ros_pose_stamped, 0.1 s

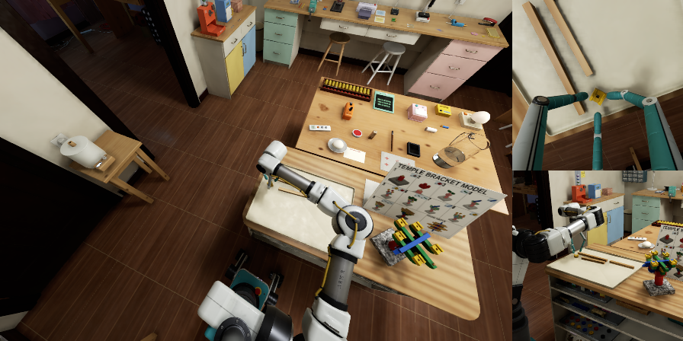R 613 166 54, 0 0 -100, -71 71 0, 43, tips 0 -28 199, 24 14 199, -24 14 199. Base. Camera 222 30 932, 41 24 -88, 50 -87 0
pose: {position: {x: 0.6127, y: 0.1656, z: 0.0537}, orientation: {x: -0.383, y: 0.924, z: -0.001, w: 0.000}}
gripper: {position: 0.0426}
thumb: {thumb_x: 0.0000, thumb_y: -0.0281, thumb_z: 0.1993}
index: {index_x: 0.0238, index_y: 0.0135, index_z: 0.1993}
middle: {middle_x: -0.0238, middle_y: 0.0140, middle_z: 0.1991}
base: {forward: 0.0000, left: 0.0000, turn_left: 0.000}

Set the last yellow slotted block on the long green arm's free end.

pose: {position: {x: 0.6124, y: 0.1652, z: 0.0287}, orientation: {x: -0.382, y: 0.924, z: -0.001, w: 0.000}}
gripper: {position: 0.0428}
thumb: {thumb_x: 0.0000, thumb_y: -0.0274, thumb_z: 0.1993}
index: {index_x: 0.0239, index_y: 0.0137, index_z: 0.1993}
middle: {middle_x: -0.0239, middle_y: 0.0142, middle_z: 0.1991}
base: {forward: 0.0000, left: 0.0001, turn_left: 0.000}
